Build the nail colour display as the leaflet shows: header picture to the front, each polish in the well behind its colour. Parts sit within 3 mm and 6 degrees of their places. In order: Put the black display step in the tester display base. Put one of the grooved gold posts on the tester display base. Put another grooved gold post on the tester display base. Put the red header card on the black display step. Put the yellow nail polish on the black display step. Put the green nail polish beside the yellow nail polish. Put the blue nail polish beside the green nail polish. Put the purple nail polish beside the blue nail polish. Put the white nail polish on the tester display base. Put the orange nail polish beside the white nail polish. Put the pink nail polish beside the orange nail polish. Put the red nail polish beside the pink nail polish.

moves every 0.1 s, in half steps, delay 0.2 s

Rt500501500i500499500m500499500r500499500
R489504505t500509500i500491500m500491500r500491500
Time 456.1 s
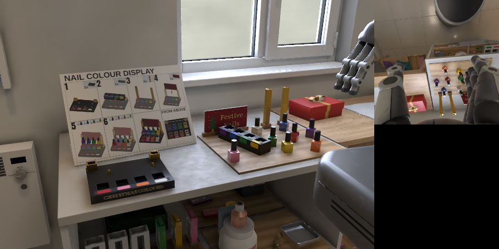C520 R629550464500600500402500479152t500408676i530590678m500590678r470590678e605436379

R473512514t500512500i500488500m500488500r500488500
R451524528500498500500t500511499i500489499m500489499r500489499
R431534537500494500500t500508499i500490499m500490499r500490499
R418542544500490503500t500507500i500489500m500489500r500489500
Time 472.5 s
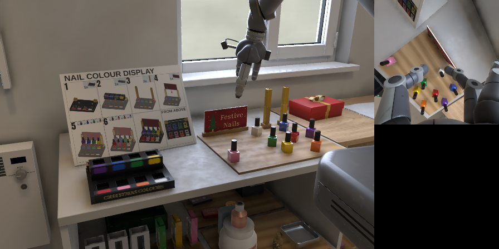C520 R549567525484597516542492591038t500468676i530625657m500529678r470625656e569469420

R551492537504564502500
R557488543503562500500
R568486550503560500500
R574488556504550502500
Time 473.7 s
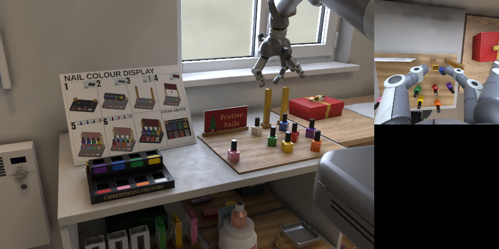C520 R578566547499596528594491533038t500468676i530625657m500529678r470625656e572485430

hold
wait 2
R500516500t500504500m500496500
R499532498
R499540498t500504500m500496500
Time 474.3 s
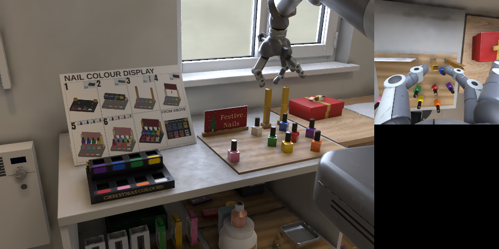C520 R578566547499596528594491533038t500468676i530625657m500529678r470625656e572485430

R499540498t500504500m500496500
R500536497t500504500m500496500
R500530500501498502500t500504500m500496500
R500518500t500504500m500496500
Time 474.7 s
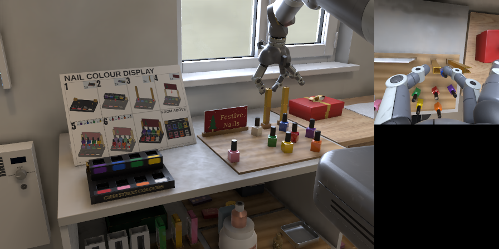C520 R578575546499596527594491533028t500473675i530625657m500524678r470625656e571487431

R502506499500500500500t500504500m500496500
Rt500504500m500496500
Rt500504500m500496500
Rt500501500m500499500
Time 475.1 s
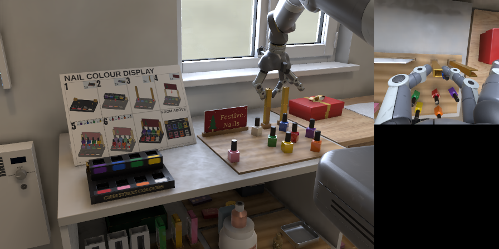C520 R578578546499596528594491534019t500477675i530625657m500520678r470625656e572488431

R500498500t500508497i500498502m500486494r500496503
R500482500t500518492i500494505m500471486r500493506
R500464500t500526487i500493506m500460477r500493506
R499446498i500492506m500462479r500492506
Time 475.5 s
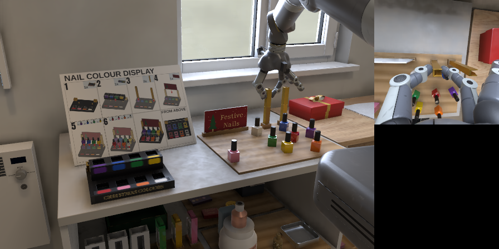C520 R578577546499596528594491534014t500479675i530623658m500517677r470622659e572487431

R494436495t500526488i500492506r500492506
R474432481500494500500i500492506r500492506
R450436464498486501500i500492505r500492505
R431458448499470498500i500492505r500492505
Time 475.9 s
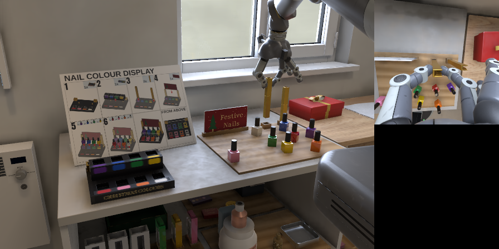C520 R575564544498596528593491536013t500480675i530614666m500516677r470613666e571481427

R422486442499454498500i500492505r500492505
R425500446497442500500i500492505r500492505
R434500451498436501500i500492505r500492505
R439500455498434501500
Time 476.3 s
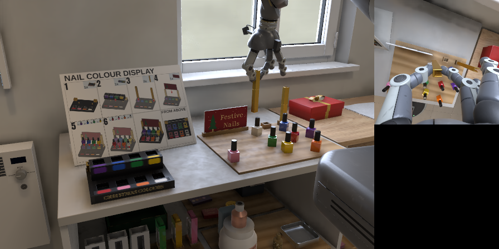C520 R559558533490596526576491564013t500480674i530604672m500516677r470604672e568469419

R442500456500434500500
R440500457500434500500
R439500455497436500500
R440500457497436500500
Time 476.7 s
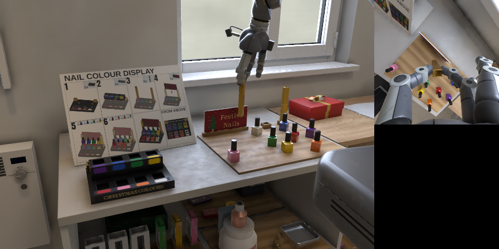C520 R545559522479596518535490593013t500480674i530599675m500516677r470598675e571464416

R438500458498434501500
R440500457498434501500
R440500457498434501500
R437500456500436500500
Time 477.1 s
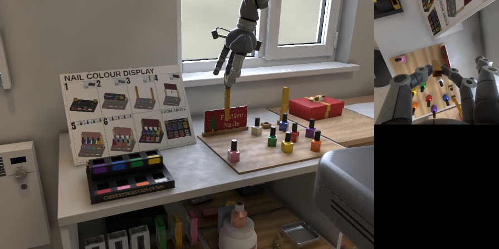C520 R531559512473596505485491598013t500480674i530599675m500516677r470598675e571464416

R438500458499436498500
R437500456497434500500
R435500458498434501500e470526509
R435500458500434500500
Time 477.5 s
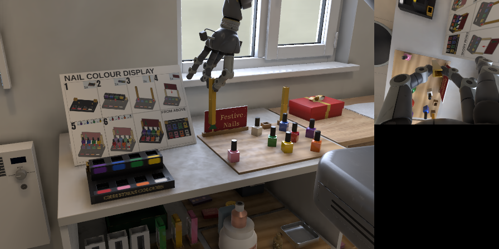C520 R517559502475596491439491578013t500480674i530599675m500516677r470598675e568468418

R436500455500434500500
R436500455499434498500
R438500458499436498500
R434500456500436500500
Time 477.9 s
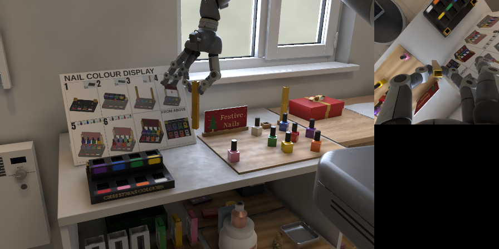C520 R503559492483596480408491538013t500480674i530599675m500516677r470598675e560474420

R432500453500436500500
R427500449499438498500
R418502443499442498500
R418510443500458500500
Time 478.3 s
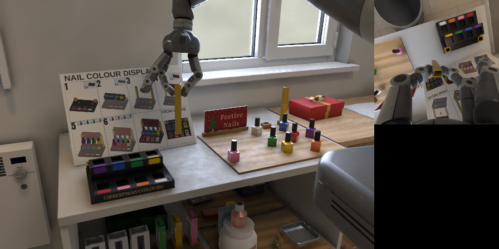C520 R488558481494596474401491489013t500480674i530599675m500516677r470598675e549483419

R429516448500474500500
R458526469500488500500
R485532489
R499522498
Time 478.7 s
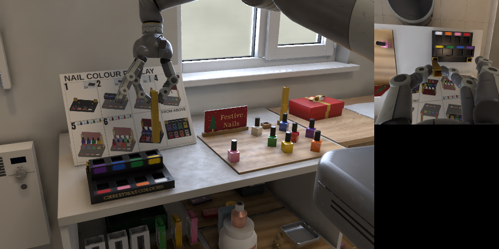C520 R474562471501596473406492467013t500480674i530599675m500516677r470598675e538489416

hold
R500500500
hold
hold
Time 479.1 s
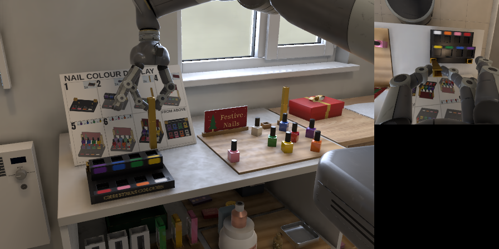C520 R473565470501596473406492467013t500480674i530599675m500516677r470598675e538490416

hold
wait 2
R503506498
R503514498
R502516499499500498500
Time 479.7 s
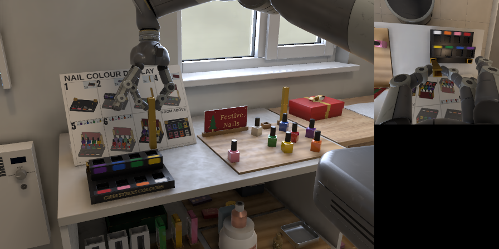C520 R473565471501596473406492467013t500480674i530599675m500516677r470598675e539489416

R502518499
R500524500
R502530499
R501534502
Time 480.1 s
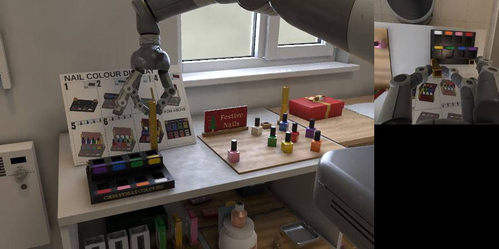C520 R474570470502596473406492467013t500480674i530599675m500516677r470598675e538491416

R501532502
R500526500
R500518500501500502500
hold
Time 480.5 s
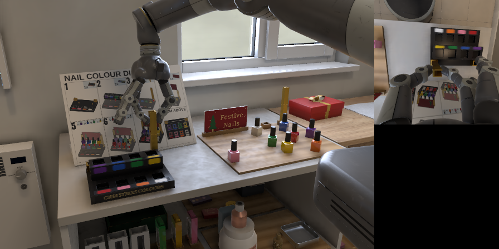C520 R474577470502596472406492467013t500480674i530599675m500516677r470598675e538493417

hold
hold
R500500500t500519492m500470486
Rt500507497m500489496
Rt500499500m500501500
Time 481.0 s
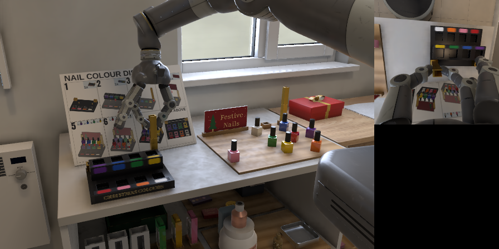C520 R474579470501596473406492467015t500479675i530599675m500518677r470598675e539493417

Rt500498500m500502500
Rt500497500m500503500
Rt500496500m500503500
Rt500490500i500513492m500510500r500513492
Rt500491501i500519488r500516490
Ri500519487m500507501r500516490
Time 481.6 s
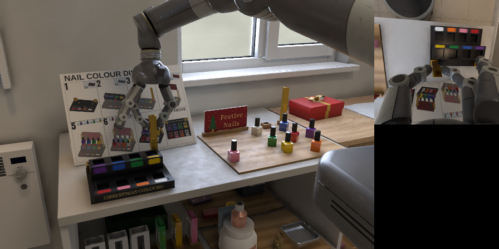C520 R474579470501596473406492467024t500475675i530600674m500522677r470600675e539493417

Rt500497501i500513491r500515489
R502496499i500509492r500512491
R502480499r500509493
R500462500i500504496r500505496
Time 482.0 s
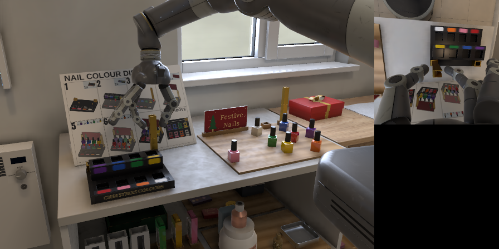C520 R474578470501596473406492467037t500469676i530620661m500529678r470619661e539493417

R501448502i500503498
R508446504
R532456521r500501499
R561472540501500502500
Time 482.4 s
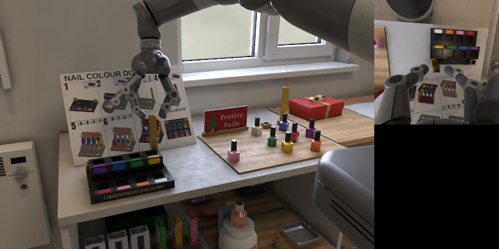C520 R474568471501596473406492467038t500468676i530625657m500529678r470624658e539489416

R580482554504500502500
R587486556508500501500
R587488553512500504500
R585490555515500504500
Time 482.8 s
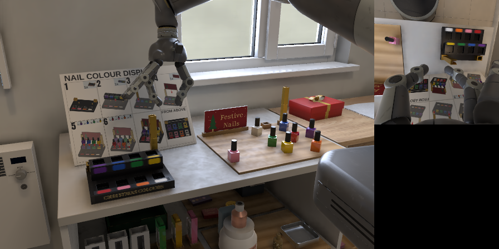C520 R490563482499597477406492467038t500468676i530625657m500529678r470623658e549482419

R587488556516500506500
R587490556517500507500
R589492557519500506500
R589492557518500504500
